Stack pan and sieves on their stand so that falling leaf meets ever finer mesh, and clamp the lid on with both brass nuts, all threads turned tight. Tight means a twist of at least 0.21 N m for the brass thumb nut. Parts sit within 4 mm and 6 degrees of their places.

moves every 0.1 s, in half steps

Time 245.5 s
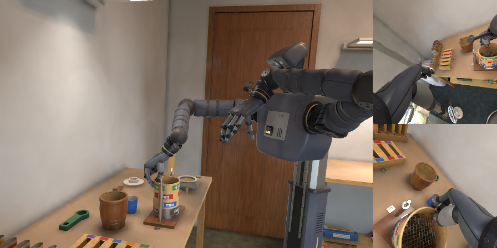C507 R468596517504600501400504492000t515540624i524553625m504550625r490544555l478542550e495522594 L540535464500600500591500542096t515512623i521394624m504394625r487393622l472396602e603495404

Rt500498500i500502500m502502500
Rt500497500i500503500m501504500
R497504499t500496500i500504500m500504500
R497498499t500487500i500512500m501515500r500498504l501498502
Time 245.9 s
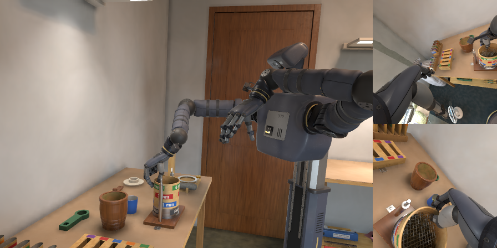C507 R468596517505600501400505492005t515536624i524557625m506555625r490544556l478542550e495522594 L540535464500600500591500542096t515512623i521394624m504394625r487393622l472396602e603495404

R496478498t500481500i500519500m500517500l501498505e501474513
R496454498t500480500i500518500m500520500r500498507l500499504e502464515
R489432504t500487500i500514500m500515500r500499503l500499506e505456527
R479424515500502500500r500500502e508452537
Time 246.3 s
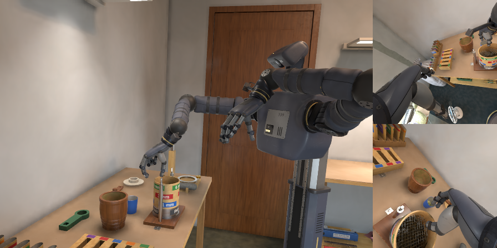C507 R467586518504600501400504492044t515516624i524576625m506575625r490541562l478540555e496516596 L540535464500600500591500542096t515512623i521394624m504394625r487393622l472396602e602494404

R456454536500504500500r500500502l501499504
R433496552500506500500
R424530560501508502500r500500502
R424548560501506502500r500500502
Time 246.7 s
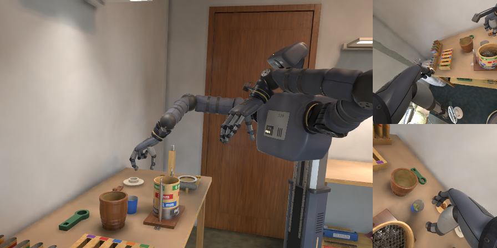C507 R453584530504600502400504497050t515514624i524579625m506580625r490541564l479539559e497515603 L540535464500600500591500542096t515512623i521394624m504394625r487393622l472396602e603495404

R426554559499506503500e510516540
R427554558499508503500e510510532
R429554557499508503500r500499501
R429554557499506503500
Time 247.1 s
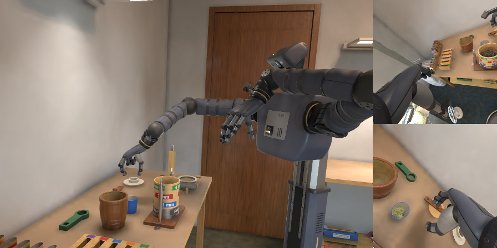C507 R437595543502600501400502503050t515514624i524579625m506580625r490541565l479539559e498520607 L540535464500600500591500542096t515512623i521394624m504394625r487393622l472396602e603495404

R425554557499506503500
R425554557499506503500
R428554555499506503500e505514509
R431550553501506502500
